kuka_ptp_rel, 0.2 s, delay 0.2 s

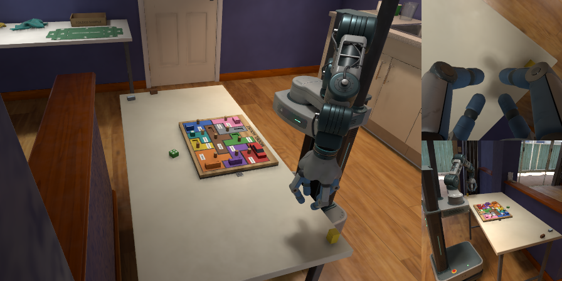R joints -81 42 37 90 0 53 -30, 426 437 114, 0 0 -100, 36 93 0, 35, tips 0 -27 157, 27 0 158, 0 27 157, -27 0 157. Torso joints 579. Base. Camera 992 852 729, -40 -73 -56, -88 47 3

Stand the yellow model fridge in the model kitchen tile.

PTP_REL {A1 0.51, A2 -3.74, A3 5.34, A4 -4.66, A5 -0.70, A6 -0.66, A7 1.57}
GRIP(35.6)
